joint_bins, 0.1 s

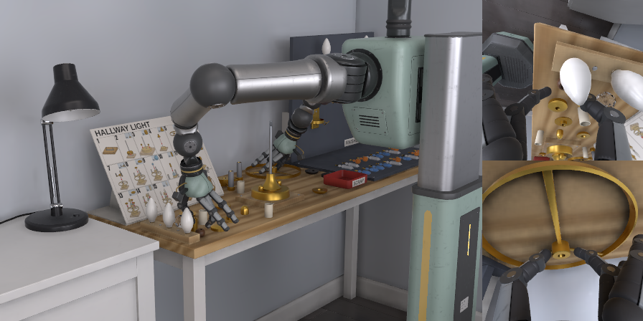R joints 86 43 -115 73 -34 -9 33, 733 -325 23, 51 6 -86, 0 100 7, 36, tips 0 -28 145, 23 102 129, 0 26 146, -23 97 134. L joints 100 76 -121 113 -61 3 -47, 425 375 46, 4 -20 -98, 99 15 0, 36, tips 0 28 145, 23 -103 129, 0 -26 146, -23 -102 129. Torso joints 694. Base. Camera -854 1641 630, 65 -73 -23, -75 -66 0

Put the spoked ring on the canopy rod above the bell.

128 128 128 128 128 128 128 56 128 128 128 128 128 128 128 128 128 128 128 128 128 128 128 128 128 128 128 73 128 128 128 128 128 128 128 128 128 128 128 128 128 128 128 128
